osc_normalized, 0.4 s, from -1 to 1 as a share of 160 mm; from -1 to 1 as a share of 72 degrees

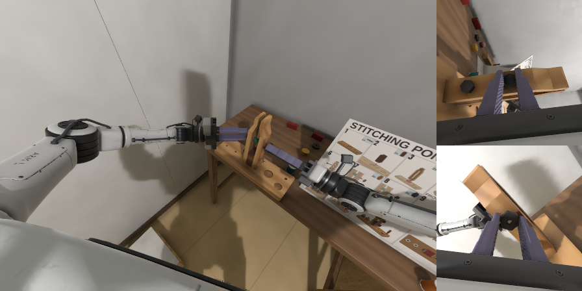R 537 -69 164, 47 88 0, 55 -30 -78, 34. L 592 26 165, 28 -96 -1, 0 -1 100, 22. Base. Head 15 47. Camera 147 21 562, 66 18 -73, 26 -97 0

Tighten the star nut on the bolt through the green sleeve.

[0.006, -0.003, 0.004, 0.000, 0.001, 0.002, 0.23, 0.000, 0.000, 0.000, 0.001, -0.001, 0.001, 0.48, 0.000, 0.000, 0.000, 0.000, 0.000]
